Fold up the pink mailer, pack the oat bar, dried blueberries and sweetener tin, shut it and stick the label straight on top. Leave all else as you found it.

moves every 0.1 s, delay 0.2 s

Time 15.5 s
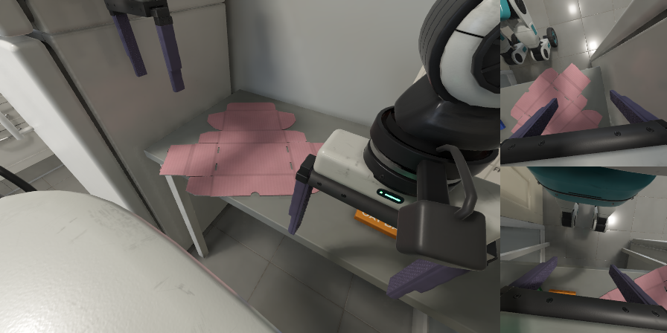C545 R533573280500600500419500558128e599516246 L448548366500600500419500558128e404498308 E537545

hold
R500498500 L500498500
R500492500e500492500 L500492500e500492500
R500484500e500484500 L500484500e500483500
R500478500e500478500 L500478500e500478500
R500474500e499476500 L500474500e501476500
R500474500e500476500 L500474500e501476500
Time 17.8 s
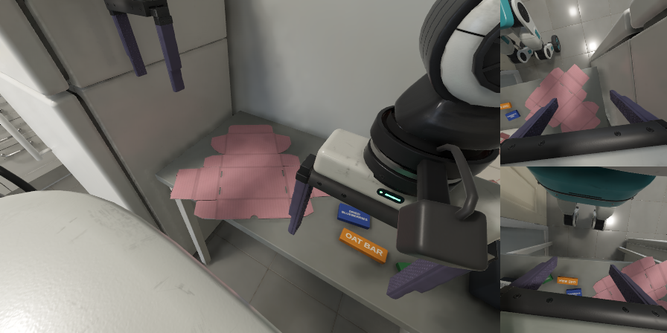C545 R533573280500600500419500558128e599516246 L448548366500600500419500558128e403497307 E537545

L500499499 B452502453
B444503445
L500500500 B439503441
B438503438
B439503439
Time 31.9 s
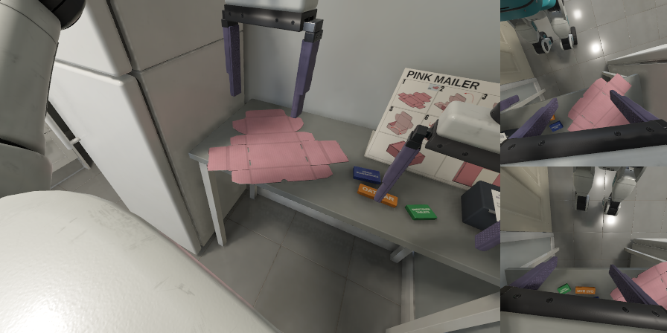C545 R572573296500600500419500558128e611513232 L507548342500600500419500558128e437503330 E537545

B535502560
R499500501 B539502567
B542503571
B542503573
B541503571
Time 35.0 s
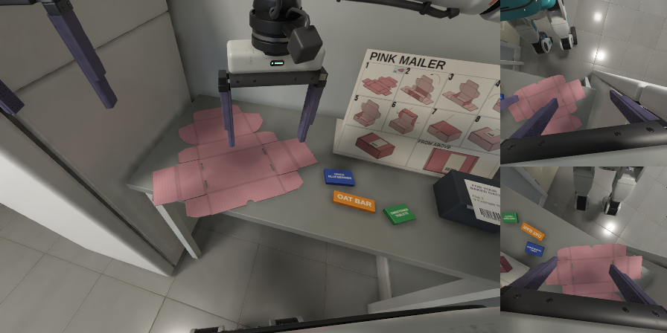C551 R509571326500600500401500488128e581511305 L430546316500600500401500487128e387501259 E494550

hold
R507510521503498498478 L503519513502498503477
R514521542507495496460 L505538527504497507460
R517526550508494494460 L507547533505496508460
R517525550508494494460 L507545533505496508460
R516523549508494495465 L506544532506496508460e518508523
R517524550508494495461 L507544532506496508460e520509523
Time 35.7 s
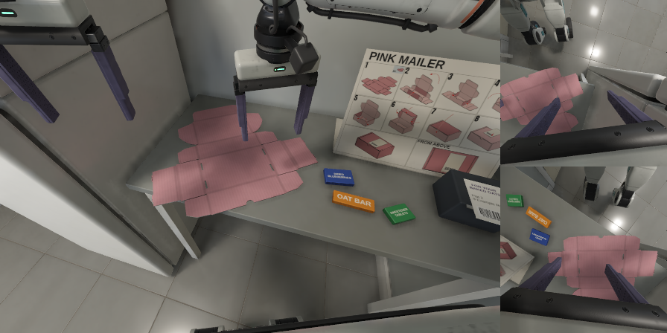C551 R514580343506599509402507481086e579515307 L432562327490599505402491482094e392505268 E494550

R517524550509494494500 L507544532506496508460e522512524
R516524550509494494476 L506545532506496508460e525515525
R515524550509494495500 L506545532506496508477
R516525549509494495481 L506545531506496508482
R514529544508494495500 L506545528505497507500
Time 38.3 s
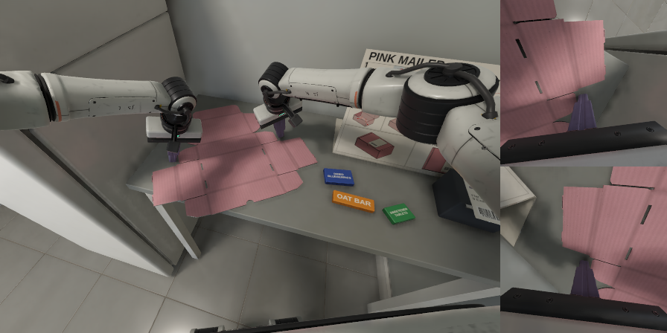C551 R526622388517592536410529468000e564539311 L439621357464592517410471468000e418531292 E494550

R490499497 L509499503
R495497499 L504497501
R496494500 L503494501
R496491499 L503491501
R495490498499499503500 L504490501501500497500
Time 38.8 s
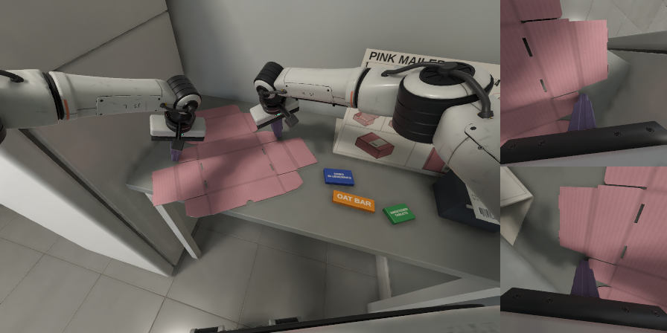C551 R524620387518592536410530469000e562539311 L441620357464592516410470468000e420531292 E494550

R495489498498499505500 L505488501502500495500
R493487498498500506500 L507486502502500494500
R490485497498500507500 L509485503502500493500
R488486496497500508500 L512486504503501492500
R486488496497500509500 L514488504503501491500
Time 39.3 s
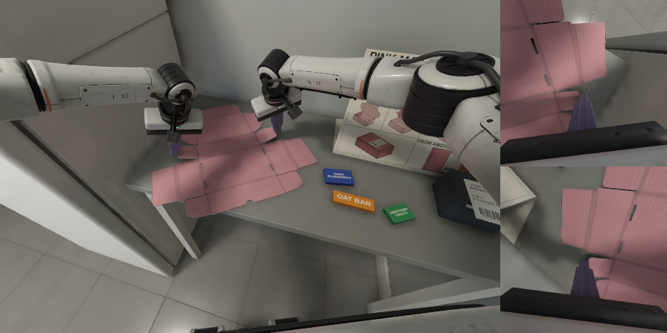C551 R522614386511594533408523468000e566536311 L442614358470594518408477467000e416528291 E494550

R482491495497499510500 L517491505503500490500
R479494494497499510500 L521495507503500490500
R476501492496500510500 L525500508503500490500
R475507492496500510500 L524506508503500490500
R477507493498500507500 L523507508502500493500
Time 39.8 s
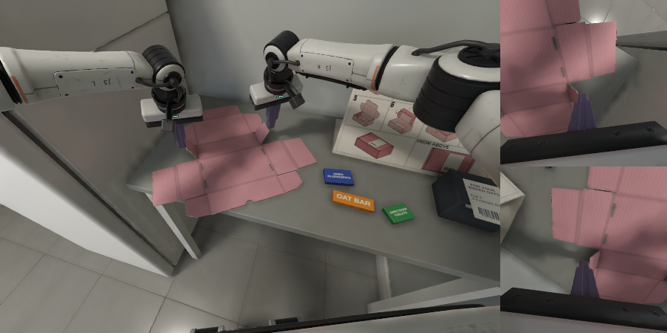C551 R513610383496596527406506467000e568535311 L451609361485596524406494466000e413527289 E494550

R478509493499500504500 L522509507501501496500
R481514494499500503500 L520514506501501497500
R485517495 L515518505501500498500e510507503
R490518497500500501500 L509518504
R494516498 L506516502
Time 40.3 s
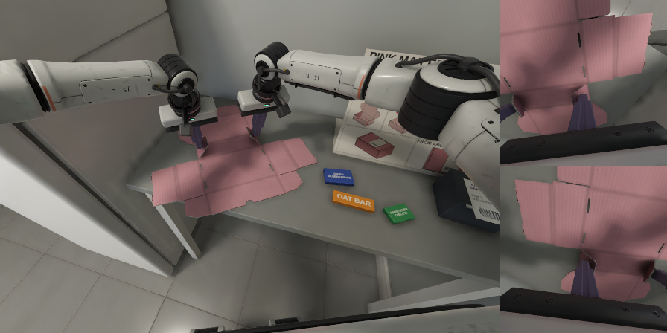C551 R503616379488596525406497467000e564539311 L462616365493596527406503467000e419531292 E494550

R497512499 L503512501
hold
R501495501 L499495500
R504488502 L496488499
R510482504501500498500 L490482497500500501500
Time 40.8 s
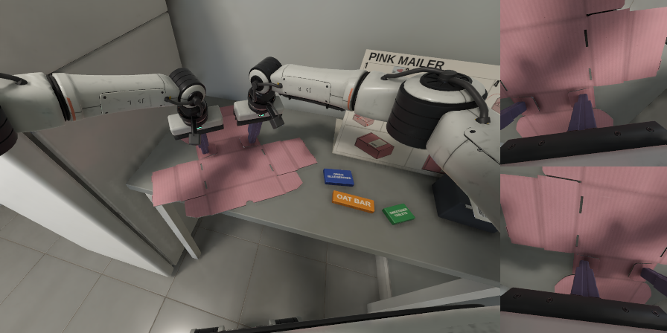C551 R501620378488596525406497467000e563541311 L463620365493596527406503467000e421533292 E494550

R517481504501500495500 L484481493498500505500
R528486500502500485500 L476486484492500513500
R539492495501500476500 L472492473487499520500
R541498481495502477500 L479498460482498516500
R540501467488504482500 L488501450479496508500
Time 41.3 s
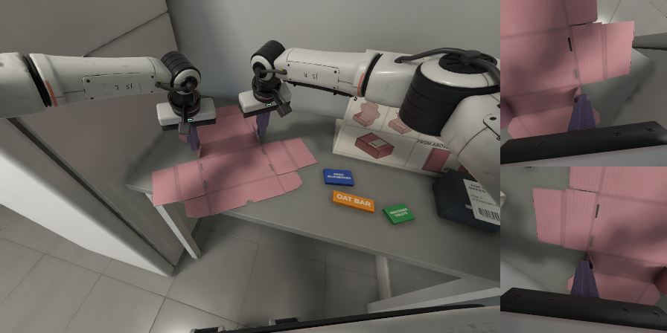C551 R513612379508596527407517467000e563535311 L453612358477596516407484467000e421527292 E494550

R536503458483506487500 L496504445479495500500
R532505454480507491500 L502505443479494496500
R530506452479507493500 L503505443479493494500
R529506453479506493500 L505505445479493493500
R525508457482505494500 L505508450482494494500e489510497
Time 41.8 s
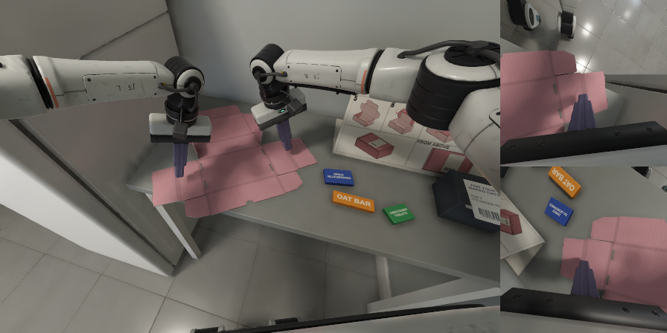C551 R533614358532595498410529468000e566534311 L452614329477595478410471468000e417530291 E494550

R520512464488504496500e513505499 L505512459488496496500
R510517478496502499500 L505516476496499499500
R501518491503499502500 L504518492503501501500
R498512497 L503512499
L501504500
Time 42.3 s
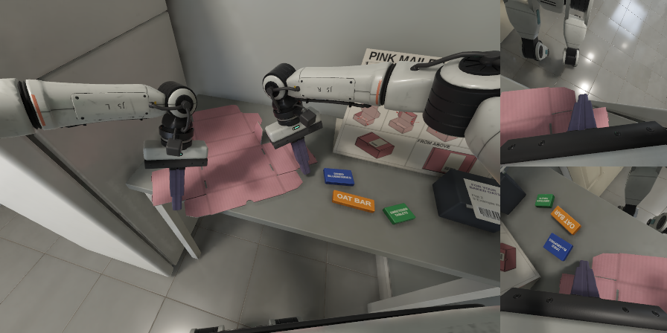C551 R541620343536592482410529468000e573536310 L455620312484592464410471468000e413533290 E494550

R499501500
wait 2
R495501499 L504500502
R492501498500500500500 L507500503
R493499498 L506499502
R496497499499500500500 L502497501499500500500
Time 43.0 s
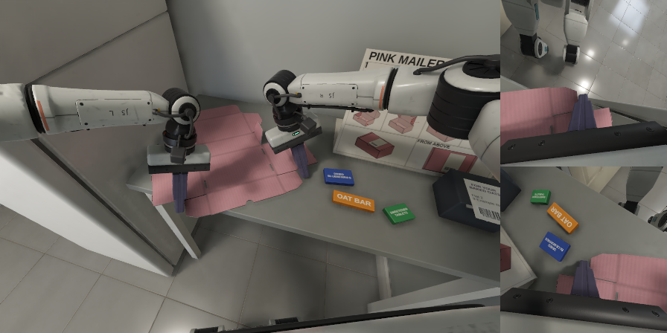C551 R540621343536592483410529468000e573537310 L456621313483592464410471468000e414534290 E494550

R496494499497501500500 L503493501498499499500
R496492499496501500500 L503491501497499498500
R495490499495501502500 L504490501497499496500
R494488498494501504500 L505488501497499494500
R493487498493502505500 L507486502497498492500
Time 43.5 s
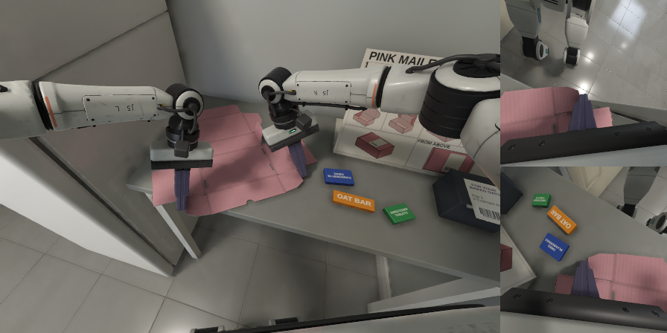C551 R539619342537590479410530468000e570536311 L457619313484590461410470468000e415534290 E494550

R491486497492502505500 L509485503497498490500
R488486496493501507500 L511486504499499490500
R486488496495500509500 L513488505501500490500
R483491495496500510500 L517491506502500490500
R479495494496500510500 L520494507503500490500
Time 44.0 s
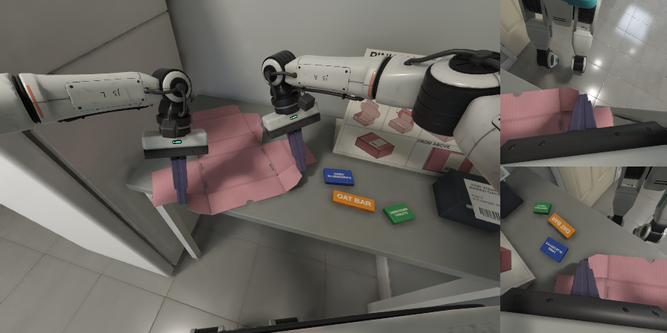C551 R537612341530590468408520468000e568536311 L459612314496590456408480467000e413533289 E494550

R476500493496499510500 L523500508503500490500
R475506492497499509500 L524506508503500490500
R477507492498500507500 L523507508502500493500
R478509492 L522509507502500496500
R481514494502501504500 L519514506504500498500
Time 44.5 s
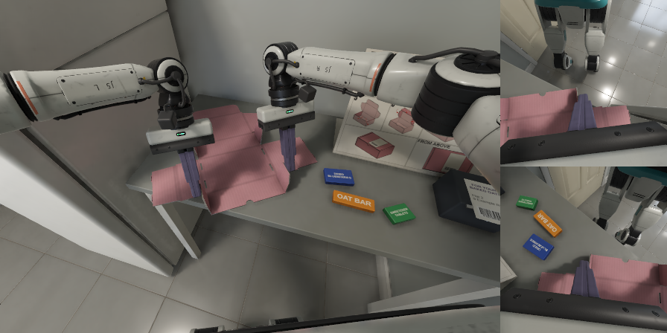C551 R526610337515591462406501466000e568537311 L471610318513591461406499467000e413535289 E494550

R485518496504500504500 L514518505506499499500
R490518497506500504500 L510518504507499501500
R494517498506500503500 L506517502506500502500e503500501
R498512499505501502500 L503512501505500501500
R500506500
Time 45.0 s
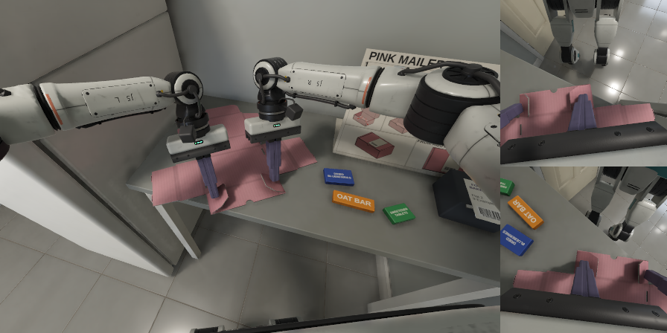C551 R517618334508594468406496466000e570540311 L479618321514594470406503466000e416538291 E494550

R501496501498500499500 L498496499498500499500
R504488501494500498500 L496488499494500499500
R509481503493500496500 L491481497492500500500
R515479507496499495500 L486479495493500502500
R517479516509500500500 L485483495504500504500
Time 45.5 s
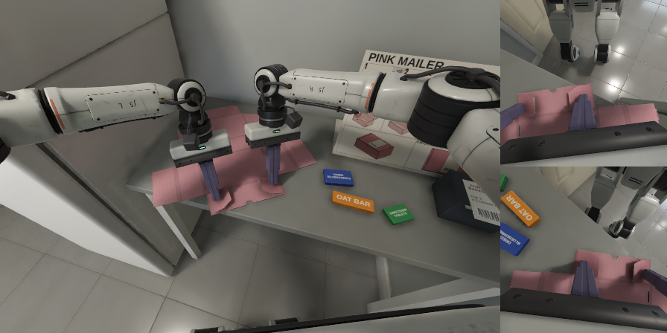C551 R518618335509593465406497467000e568540311 L478617320515593468406503466000e416538291 E494550

R518479524523500506500 L487488495515500506500
R510480531526500508511 L489488493521500508510
R494483540519500505500 L490487492524500509507
R482487546512500503521 L494486493525501509520e489468489
R477489547509500501500 L502484493525501510500
